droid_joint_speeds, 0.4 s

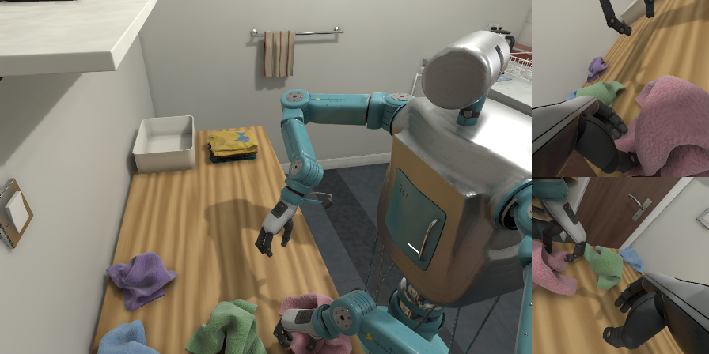R joints 94 36 -103 120 43 -63 72, 471 -71 113, 0 0 -100, 91 42 0, 37, tips 15 21 124, 21 73 125, 4 73 126. L joints 59 49 -76 113 39 -53 36, 472 144 20, 0 0 -100, -82 57 1, 33, tips 15 -18 125, 21 -66 125, 4 -66 125. Torso joints 276. Base. Camera 637 539 772, -18 -81 -56, -98 21 0

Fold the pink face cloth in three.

[0.00, 0.00, 0.00, 0.00, 0.00, 0.00, 0.00, 0.61, 0.000, 0.000, 0.000, 0.000, 0.000, 0.000, 0.000, 0.000, 0.000, 0.00, -0.01, 0.00, 0.00, 0.00, 0.00, 0.00, 0.76, 0.000, 0.006, 0.001, 0.000, 0.018, 0.000, 0.000, 0.015, 0.000, 0.000, 0.000, 0.000, 0.000]
